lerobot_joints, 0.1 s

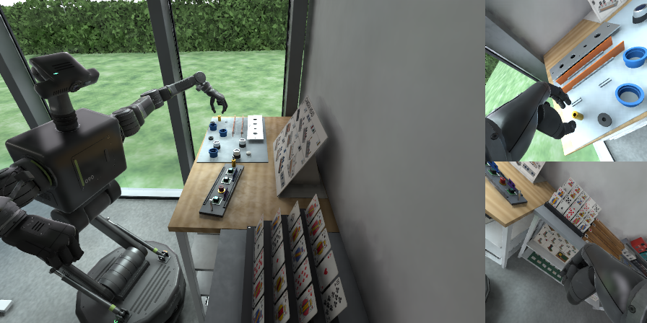R joints 117 93 -74 137 -82 80 -152, 342 -305 168, 0 0 -100, 94 33 0, 0, tips 21 44 80, 17 48 125, 6 43 74, -10 40 66, -22 39 59. L joints 111 111 -85 54 103 -73 -44, 204 814 70, 0 0 -100, -96 -27 0, 34, tips 15 -22 124, 24 -71 126, 6 -72 126, -10 -41 66, -21 -39 59. Torso joints 183. Base. Camera 837 -506 654, -29 78 -55, 94 33 -3
{"right_j1.pos": 116.7, "right_j2.pos": 93.4, "right_j3.pos": -74.3, "right_j4.pos": 137.2, "right_j5.pos": -82.3, "right_j6.pos": 79.9, "right_j7.pos": -152.3, "right_grip.pos": 0, "right_thumb_x.pos": 21.2, "right_thumb_y.pos": 44.0, "right_thumb_z.pos": 80.3, "right_index_x.pos": 17.2, "right_index_y.pos": 47.9, "right_index_z.pos": 124.5, "right_middle_x.pos": 6.1, "right_middle_y.pos": 43.2, "right_middle_z.pos": 74.3, "right_ring_x.pos": -10.1, "right_ring_y.pos": 40.0, "right_ring_z.pos": 65.9, "right_little_x.pos": -22.1, "right_little_y.pos": 39.0, "right_little_z.pos": 59.4, "left_j1.pos": 110.6, "left_j2.pos": 111.1, "left_j3.pos": -84.8, "left_j4.pos": 54.3, "left_j5.pos": 102.6, "left_j6.pos": -72.8, "left_j7.pos": -44.0, "left_grip.pos": 35, "left_thumb_x.pos": 14.6, "left_thumb_y.pos": -22.3, "left_thumb_z.pos": 124.4, "left_index_x.pos": 23.9, "left_index_y.pos": -70.9, "left_index_z.pos": 125.6, "left_middle_x.pos": 5.8, "left_middle_y.pos": -71.6, "left_middle_z.pos": 125.6, "left_ring_x.pos": -9.9, "left_ring_y.pos": -40.6, "left_ring_z.pos": 66.4, "left_little_x.pos": -21.0, "left_little_y.pos": -39.4, "left_little_z.pos": 59.5, "t1.pos": 183.0, "forward.pos": 0.0, "left.pos": 0.0, "turn_left.pos": 0.0}

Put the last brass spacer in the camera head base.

{"right_j1.pos": 116.7, "right_j2.pos": 93.4, "right_j3.pos": -74.3, "right_j4.pos": 137.3, "right_j5.pos": -82.4, "right_j6.pos": 79.9, "right_j7.pos": -152.3, "right_grip.pos": 0, "right_thumb_x.pos": 21.0, "right_thumb_y.pos": 44.3, "right_thumb_z.pos": 80.2, "right_index_x.pos": 17.0, "right_index_y.pos": 47.9, "right_index_z.pos": 124.9, "right_middle_x.pos": 6.0, "right_middle_y.pos": 43.0, "right_middle_z.pos": 74.5, "right_ring_x.pos": -10.0, "right_ring_y.pos": 39.9, "right_ring_z.pos": 66.3, "right_little_x.pos": -22.2, "right_little_y.pos": 38.6, "right_little_z.pos": 59.4, "left_j1.pos": 111.4, "left_j2.pos": 111.7, "left_j3.pos": -87.3, "left_j4.pos": 55.0, "left_j5.pos": 103.5, "left_j6.pos": -71.3, "left_j7.pos": -44.3, "left_grip.pos": 35, "left_thumb_x.pos": 14.7, "left_thumb_y.pos": -23.0, "left_thumb_z.pos": 124.4, "left_index_x.pos": 23.9, "left_index_y.pos": -70.9, "left_index_z.pos": 125.5, "left_middle_x.pos": 5.8, "left_middle_y.pos": -71.6, "left_middle_z.pos": 125.6, "left_ring_x.pos": -9.9, "left_ring_y.pos": -40.6, "left_ring_z.pos": 66.4, "left_little_x.pos": -21.6, "left_little_y.pos": -39.4, "left_little_z.pos": 59.6, "t1.pos": 183.0, "forward.pos": 0.0, "left.pos": 0.0, "turn_left.pos": 0.0}
